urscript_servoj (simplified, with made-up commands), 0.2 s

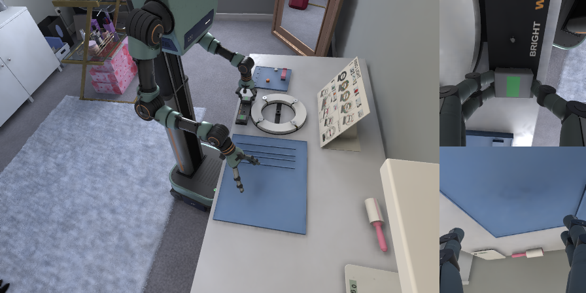R joints -13 10 101 9 -54 -88, 470 -291 137, 55 0 -83, 0 100 0, 126, tips 0 -75 146, 12 74 147, -12 74 147. L joints -32 3 102 0 -71 17, 205 264 33, -2 5 -100, -97 -26 0, 42, tips 0 30 145, 12 -29 146, -12 -29 146. Torso joints 880. Base. Camera 736 -881 1121, -35 53 -77, 88 47 -8
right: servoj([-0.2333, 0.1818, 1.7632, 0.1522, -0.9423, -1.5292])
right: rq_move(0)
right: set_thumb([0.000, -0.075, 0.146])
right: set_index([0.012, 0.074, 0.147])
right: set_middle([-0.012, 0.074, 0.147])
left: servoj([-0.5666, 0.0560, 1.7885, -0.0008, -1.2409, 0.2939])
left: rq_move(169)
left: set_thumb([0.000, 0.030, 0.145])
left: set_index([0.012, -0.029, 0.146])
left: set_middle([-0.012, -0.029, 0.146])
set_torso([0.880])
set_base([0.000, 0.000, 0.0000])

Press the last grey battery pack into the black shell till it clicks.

right: servoj([-0.2334, 0.1819, 1.7644, 0.1522, -0.9433, -1.5289])
left: servoj([-0.5689, 0.0562, 1.7946, -0.0013, -1.2473, 0.2940])
left: rq_move(199)
left: set_thumb([0.000, 0.013, 0.140])
left: set_index([0.012, -0.017, 0.143])
left: set_middle([-0.012, -0.015, 0.142])
